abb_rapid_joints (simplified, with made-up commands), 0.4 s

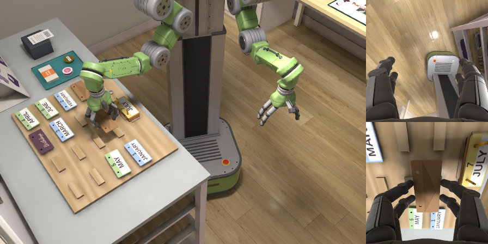R joints 57 -42 78 78 119 149 -54, 251 -460 94, 0 -1 -100, -45 90 -1, 54, tips 18 -35 147, 18 35 146, -18 35 146, -18 -35 146. L joints 7 -43 82 73 60 -148 143, 394 235 99, 0 0 -100, 0 -100 0, 126, tips 18 74 147, 18 -74 147, -18 -74 147, -18 74 147. Torso joints 710. Base. Camera 1338 -324 1285, -64 11 -76, 20 98 -2
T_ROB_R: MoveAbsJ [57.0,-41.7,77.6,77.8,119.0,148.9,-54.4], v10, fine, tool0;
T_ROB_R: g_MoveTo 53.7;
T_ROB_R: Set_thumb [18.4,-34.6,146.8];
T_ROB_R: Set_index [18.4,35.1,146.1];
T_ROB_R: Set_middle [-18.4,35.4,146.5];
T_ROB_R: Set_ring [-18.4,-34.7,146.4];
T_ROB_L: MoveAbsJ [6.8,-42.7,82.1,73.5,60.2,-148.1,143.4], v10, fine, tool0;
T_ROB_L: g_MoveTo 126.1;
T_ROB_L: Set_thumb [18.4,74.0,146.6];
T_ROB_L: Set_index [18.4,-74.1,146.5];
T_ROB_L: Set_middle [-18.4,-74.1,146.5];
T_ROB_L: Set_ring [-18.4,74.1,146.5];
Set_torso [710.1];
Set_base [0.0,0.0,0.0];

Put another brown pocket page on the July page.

T_ROB_R: MoveAbsJ [62.6,-62.4,76.0,99.0,120.2,147.3,-58.7], v300, fine, tool0;
T_ROB_R: g_MoveTo 38.5;
T_ROB_R: Set_thumb [18.4,-32.0,146.0];
T_ROB_R: Set_index [18.4,32.1,145.6];
T_ROB_R: Set_middle [-18.4,32.2,145.6];
T_ROB_R: Set_ring [-18.4,-32.2,145.9];
T_ROB_L: MoveAbsJ [6.8,-42.8,82.5,73.4,60.9,-149.0,144.1], v10, fine, tool0;
Set_torso [706.8];
Set_base [0.1,0.1,0.0];
